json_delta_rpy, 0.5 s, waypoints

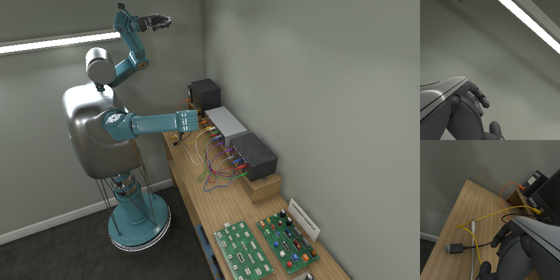R 413 -87 893, -9 3 -100, 58 81 -3, 18, tips 17 24 106, 17 70 107, 6 43 74. L 388 -147 1546, 15 -97 -17, -98 -13 -13, 18, tips 17 -24 107, 17 -70 108, 7 -43 74. Base. Camera -25 -1127 1743, 42 66 -62, 83 -56 -4

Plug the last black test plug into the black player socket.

{"right": {"position": {"x": -16.1, "y": 17.1, "z": -32.0}, "rotation": {"roll": 0.7, "pitch": -1.1, "yaw": 30.4}, "thumb": {"thumb_x": 0.3, "thumb_y": 0.6, "thumb_z": 0.0}, "index": {"index_x": 0.0, "index_y": -0.8, "index_z": -0.1}, "middle": {"middle_x": 0.0, "middle_y": 0.0, "middle_z": 0.1}}, "left": {"position": {"x": 0.7, "y": 0.3, "z": -0.7}, "thumb": {"thumb_x": 0.0, "thumb_y": 0.1, "thumb_z": 0.0}, "index": {"index_x": -0.1, "index_y": -0.2, "index_z": 0.0}, "middle": {"middle_x": 0.0, "middle_y": -0.4, "middle_z": -0.5}}}
